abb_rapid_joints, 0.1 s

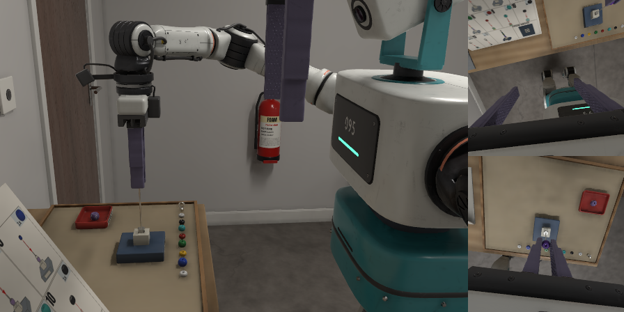R joints 114 30 -101 85 -70 93 -130, 499 -150 166, 0 0 -100, 7 -100 0, 19. L joints 155 33 -102 100 -32 104 -111, 278 126 370, 0 0 -100, 0 -100 0, 128. Torso joints 350. Base. Camera 361 628 453, -5 -95 -29, -100 5 2
T_ROB_R: MoveAbsJ [114.0,30.0,-101.5,85.3,-69.8,92.7,-130.4], vmax, fine, tool0;
T_ROB_R: g_MoveTo 18.8;
T_ROB_L: MoveAbsJ [155.4,32.6,-102.3,100.5,-31.7,104.0,-110.6], vmax, fine, tool0;
T_ROB_L: g_MoveTo 128.0;
Set_torso [349.7];
Set_base [0.0,0.0,0.0];

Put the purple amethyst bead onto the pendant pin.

T_ROB_R: MoveAbsJ [111.5,30.8,-103.1,87.5,-71.9,89.3,-129.5], vmax, fine, tool0;
T_ROB_R: g_MoveTo 15.8;
Set_base [-0.2,0.0,0.0];
